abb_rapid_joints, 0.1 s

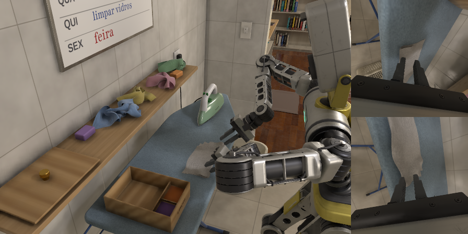R joints 97 46 -123 143 -161 72 25, 392 -117 926, 71 19 -67, 69 -4 72, 20. L joints 100 40 -124 138 -159 64 23, 409 80 927, 69 -29 -67, 69 -4 72, 20. Torso joints 406. Base. Camera 236 941 1653, 30 -81 -50, -94 -33 -2
T_ROB_R: MoveAbsJ [96.8,45.7,-123.2,142.9,-161.0,72.3,24.7], vmax, fine, tool0;
T_ROB_R: g_MoveTo 19.6;
T_ROB_L: MoveAbsJ [100.2,39.7,-124.3,137.6,-159.1,64.2,23.4], vmax, fine, tool0;
T_ROB_L: g_MoveTo 20.1;
Set_torso [405.6];
Set_base [0.0,0.0,0.0];

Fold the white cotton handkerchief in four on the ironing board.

T_ROB_R: MoveAbsJ [97.6,46.0,-123.3,142.9,-160.1,71.6,23.8], vmax, fine, tool0;
T_ROB_L: MoveAbsJ [100.9,39.3,-124.3,137.4,-157.8,63.8,22.6], vmax, fine, tool0;
